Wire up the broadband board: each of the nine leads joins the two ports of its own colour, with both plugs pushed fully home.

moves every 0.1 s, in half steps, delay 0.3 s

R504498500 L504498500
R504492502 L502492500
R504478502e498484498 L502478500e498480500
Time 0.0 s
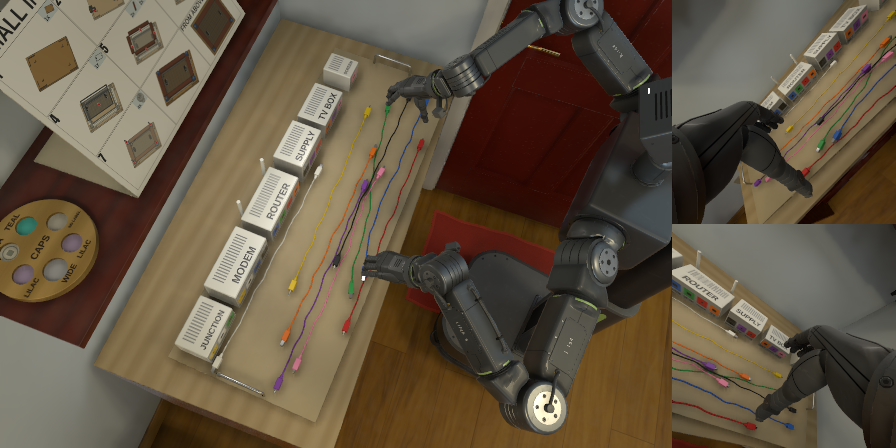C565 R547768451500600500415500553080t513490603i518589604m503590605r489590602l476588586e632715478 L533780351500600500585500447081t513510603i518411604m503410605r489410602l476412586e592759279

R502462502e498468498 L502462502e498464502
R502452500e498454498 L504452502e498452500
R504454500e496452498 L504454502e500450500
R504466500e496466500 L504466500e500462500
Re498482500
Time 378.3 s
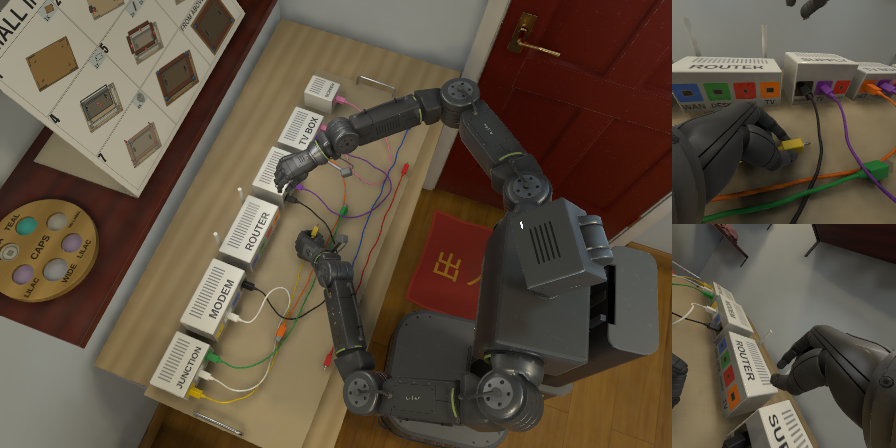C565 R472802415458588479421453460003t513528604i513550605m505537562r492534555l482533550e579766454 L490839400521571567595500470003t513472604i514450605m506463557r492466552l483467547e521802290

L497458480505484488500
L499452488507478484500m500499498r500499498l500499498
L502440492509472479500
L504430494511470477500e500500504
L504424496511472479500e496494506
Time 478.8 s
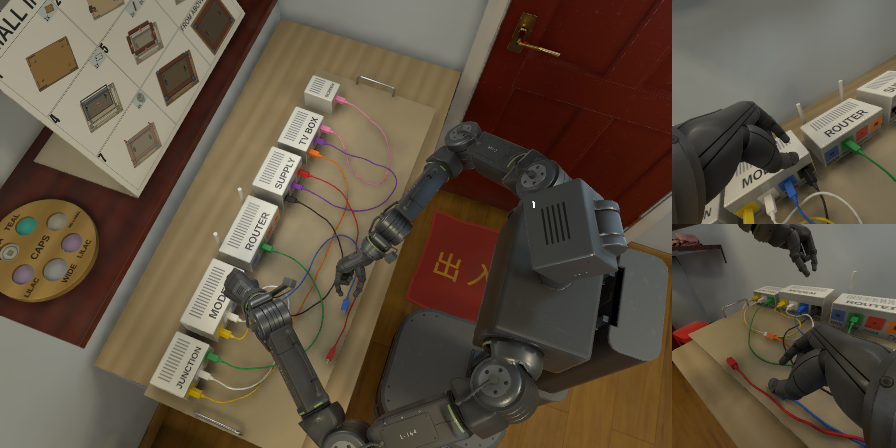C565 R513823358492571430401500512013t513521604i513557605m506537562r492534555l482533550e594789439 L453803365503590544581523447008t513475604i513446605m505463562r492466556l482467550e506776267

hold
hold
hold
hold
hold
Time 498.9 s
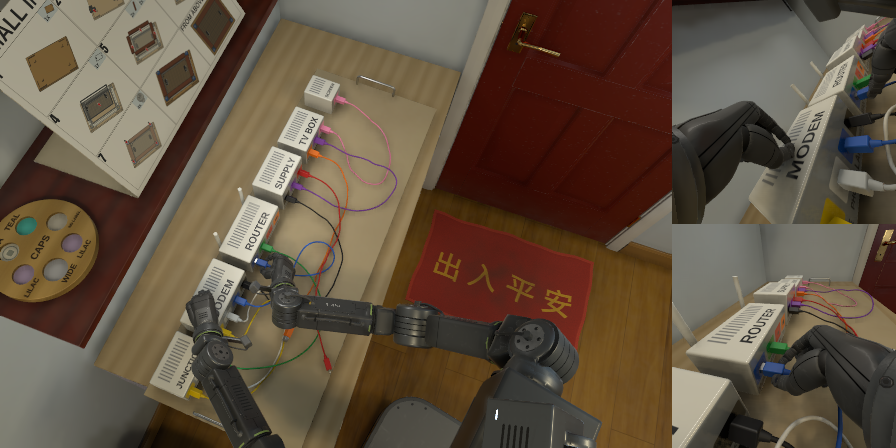C565 R460831375441573534546496588006t511528604i513555605m506538552r491536547l482535543e550799327 L428819348486588546526548416000t515464601i513450606m505463563r492466556l482467550e479776249

Rm500498506r500498505l500498504
Rt501498500m499499504r500497504l500499503
Rm499500505r500498504l500500504
R500500502t501504501i501493500m499500505r500499504l501499504
R500502506t501504501l501499504 L506526496
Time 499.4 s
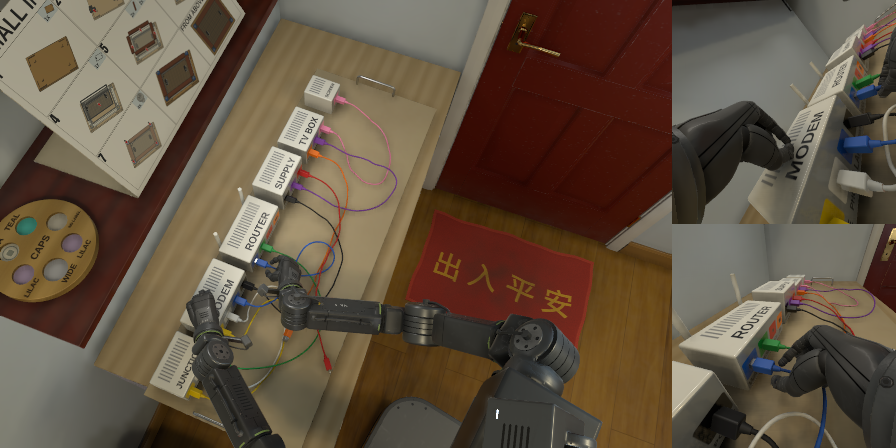C565 R462832374440573533544496590007t512526604i513555606m506537557r491535551l481534545e553800328 L428819348486588546526548416000t514464600i513450606m505463563r492466556l482467550e479776249

Rt501504500i501493499
Rt500506499i501493499 L506528496
Rt500506500
Rt500502500i500499500 L506528496t500541504
Rt501507498i501492498l500500499
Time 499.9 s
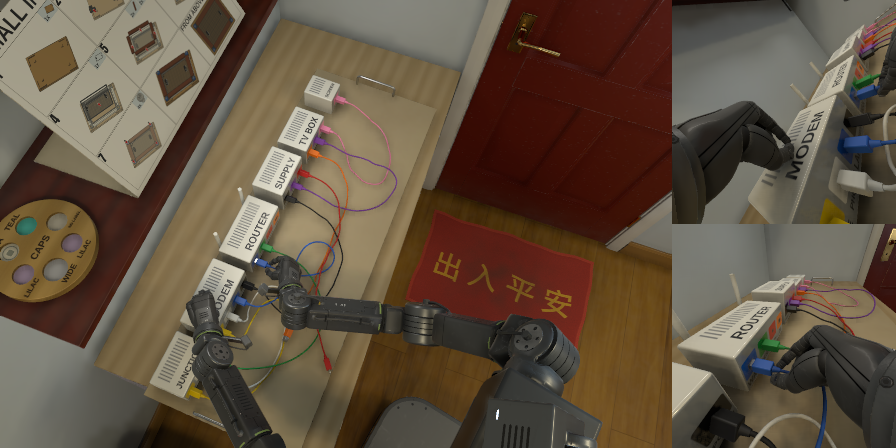C565 R462832375440573533544496590000t513529605i514548606m505536562r491533555l482533550e553800328 L428819348486588546526548416000t514464600i513450606m505463563r492466556l482467550e480776250

Rt501514495i502485495m501500498r500500498l500500498
R496502500t502518493i503481492m501500497l501500498
R492500498t502518493i504481492r500500497l501500498
R488500497t502519493m500500497l501501498
R484498497t502519492i504480491r500500498 L506528496t499542504
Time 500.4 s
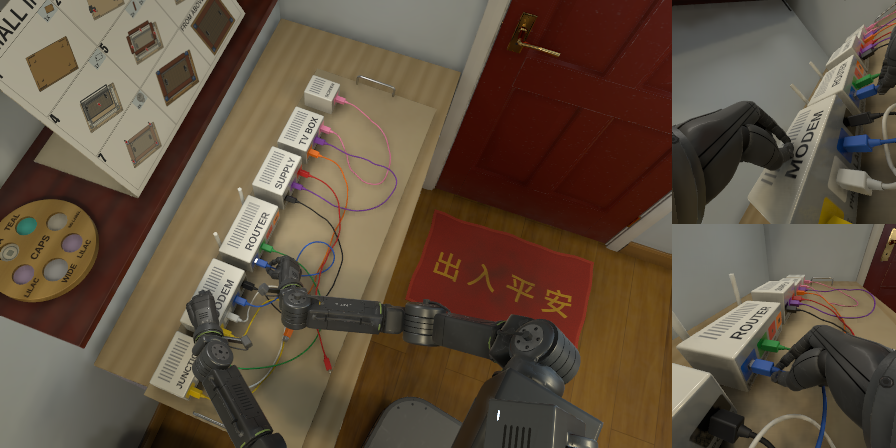C565 R462832375440573533544496590000t512531605i514546606m505537561r491533554l482533549e553800328 L428819348486588546526548416000t514463600i513450606m505463563r492466556l482467550e480776250

R482500499t503519492m500500497r500500498l500500498 L506530496
R482500503r500500498l500500498 L506532496
R480500503m500500497r500500498 L504532498t501542505
R480500505 L504534498
R476500505m500500498r500501498l500501498 Lt503543505
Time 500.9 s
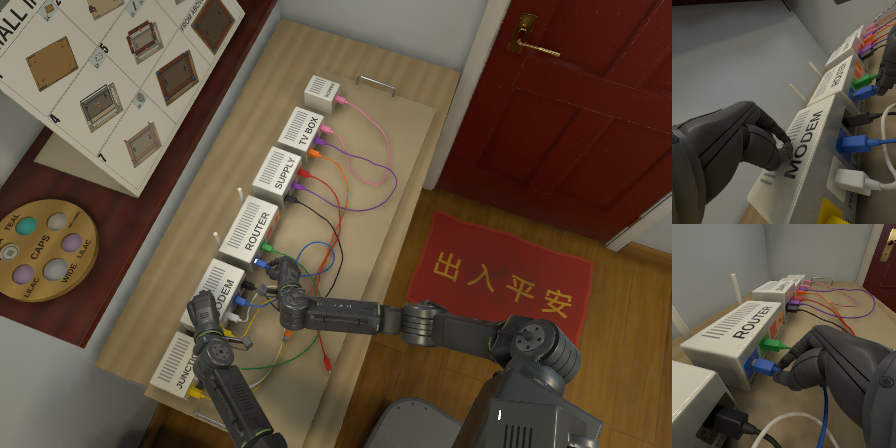C565 R461832374440573533544496590000t511533604i514546606m506537557r492533551l482533546e551799328 L428820348486588546526548416000t513463599i513450606m505463563r492466556l482467550e480776250

R474502508 Lt504543505
R472502508 Lt505543505
Rm500501499r500501499l500501499 Lt506543505
R478502505 Lt507543505
R488502503 L500530498t508544505
